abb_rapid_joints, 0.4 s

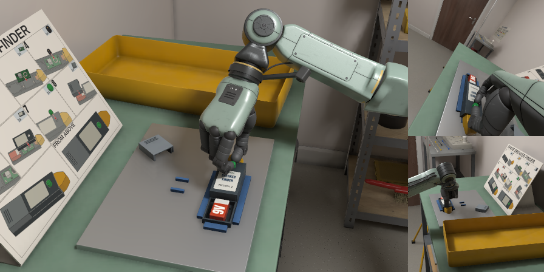R joints 28 9 101 41 -96 -65, 547 -89 40, 6 7 -100, 68 72 9, 1, tips 22 41 128, 25 68 131, 8 54 76, -13 52 68. Torso joints 716. Camera 722 608 600, -15 -81 -56, -98 18 0
MoveAbsJ [28.3,9.3,101.0,40.6,-95.6,-65.3], vmax, fine, tool0;
g_MoveTo 1.0;
Set_thumb [22.4,41.0,128.2];
Set_index [25.2,68.2,130.5];
Set_middle [7.8,54.0,76.1];
Set_ring [-13.4,52.2,67.6];
Set_torso [716.2];

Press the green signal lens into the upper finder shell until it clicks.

MoveAbsJ [28.3,9.2,100.8,40.5,-95.5,-65.4], vmax, fine, tool0;
g_MoveTo 2.4;
Set_thumb [22.2,39.5,128.3];
Set_index [25.0,69.3,130.6];
Set_middle [7.8,53.7,76.3];
Set_ring [-13.3,52.3,67.6];
